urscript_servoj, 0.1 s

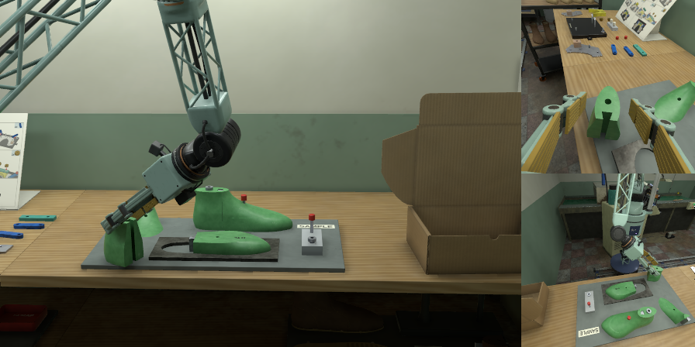R joints 30 52 109 72 55 23, 779 -128 120, 34 70 -63, 90 -43 0, 86. Torso joints 220. Base. Camera -767 -541 662, 96 6 -27, 6 -100 -1
servoj([0.5226, 0.9071, 1.9091, 1.2541, 0.9591, 0.3971])
rq_move(131)
set_torso([0.220])
set_base([0.000, 0.000, 0.0000])

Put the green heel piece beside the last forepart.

servoj([0.5234, 0.9073, 1.9083, 1.2527, 0.9597, 0.3977])
rq_move(189)
set_base([0.000, 0.000, -0.0001])
